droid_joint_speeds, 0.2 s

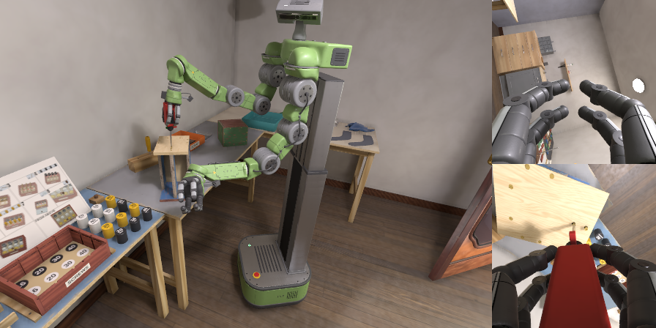R joints -20 25 72 28 122 146 32, 605 -6 1225, 21 8 -97, -34 94 0, 34, tips 17 -25 145, 18 25 145, -18 26 146, -18 -23 145. L joints 16 -1 32 65 56 81 55, 502 562 1173, 8 97 21, 17 -22 96, 11, tips 18 14 147, 18 -14 146, -18 -14 147, -18 14 146. Torso joints 835. Base. Camera 459 1170 1620, -17 -87 -47, -98 16 5

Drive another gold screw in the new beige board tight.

[0.00, 0.00, -0.01, 0.01, 0.01, -0.01, 0.01, 0.84, 0.000, 0.000, 0.000, 0.000, 0.000, 0.000, 0.000, 0.000, 0.000, 0.000, 0.000, 0.000, 0.00, 0.00, 0.00, 0.00, 0.00, 0.00, 0.00, 0.91, 0.000, 0.000, 0.000, 0.000, 0.000, 0.000, 0.000, 0.000, 0.000, 0.000, 0.000, 0.000, 0.000, 0.000, 0.000, 0.00]
